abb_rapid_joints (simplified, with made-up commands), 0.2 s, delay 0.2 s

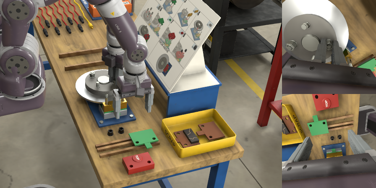R joints 16 6 45 100 0 29 -104, 374 -279 161, 0 0 -100, -100 4 0, 94. L joints -31 34 32 83 -1 31 -119, 420 -21 99, 0 1 -100, 50 -86 0, 18. Torso joints 751. Base. Camera -112 -1325 1070, 35 72 -59, 91 -40 6
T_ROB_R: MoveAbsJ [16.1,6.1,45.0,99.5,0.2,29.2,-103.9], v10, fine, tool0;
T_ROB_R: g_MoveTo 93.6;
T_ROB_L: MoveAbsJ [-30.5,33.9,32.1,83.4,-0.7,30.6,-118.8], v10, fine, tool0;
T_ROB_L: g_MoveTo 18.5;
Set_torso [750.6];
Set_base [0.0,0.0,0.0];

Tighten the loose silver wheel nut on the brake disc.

T_ROB_R: MoveAbsJ [16.2,6.1,45.0,99.6,0.3,29.2,-103.9], v10, fine, tool0;
T_ROB_L: MoveAbsJ [-30.5,34.1,32.0,83.3,-0.5,30.8,-165.2], v10, fine, tool0;
T_ROB_L: g_MoveTo 31.5;
Set_base [-0.1,0.1,0.0];
